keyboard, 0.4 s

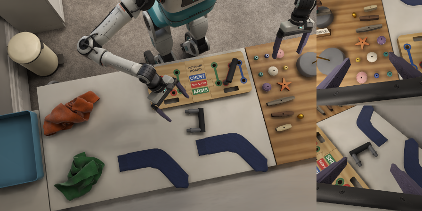R 85 1120 185, 51 76 -39, -61 0 -80, 128. L 615 1122 449, 10 84 -53, -98 -1 -20, 114. Base. Camera 1282, 0 99 17, 100 0 0

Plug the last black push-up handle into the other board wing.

B 1 0 -1.7
